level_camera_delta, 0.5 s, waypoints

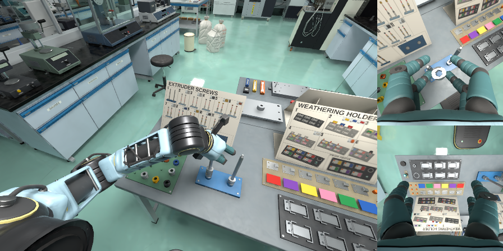R 502 254 72, 0 100 0, -95 0 32, 112, tips 19 -66 131, 19 66 131, -19 66 131, -19 -66 131. L 102 413 296, 49 77 41, 64 0 -77, 36, tips 19 26 131, 19 -26 131, -19 -23 134, -19 18 133. Base. Head 19 46. Camera 686, 0 72 70, 100 0 0

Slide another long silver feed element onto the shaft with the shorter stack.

R501500500500500500500 L587488503501474500500t500500500i500500500m500510498r500488496 B500500500
